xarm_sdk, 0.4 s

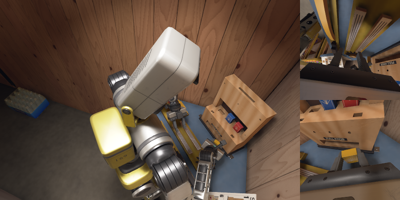R 460 -134 66, 76 27 -59, 32 -95 -3, 40. L 318 41 84, -3 -64 -77, 100 -5 0, 44. Base. Camera -68 -329 1018, 27 55 -79, 89 -45 -1
right.set_servo_cartesian([460.4, -134.4, 66.5, -177.3, -53.9, 16.3])
right.set_gripper_position(306)
left.set_servo_cartesian([318.4, 41.4, 84.4, 179.8, 40.0, 86.9])
left.set_gripper_position(336)
base.move(0.0, 0.0, 0.0)

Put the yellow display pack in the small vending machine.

right.set_servo_cartesian([472.8, -91.9, 143.4, -172.3, -49.7, 3.6])
right.set_gripper_position(291)
left.set_servo_cartesian([318.4, 41.5, 84.3, 179.8, 40.0, 86.9])
base.move(-0.2, 0.0, 0.0)
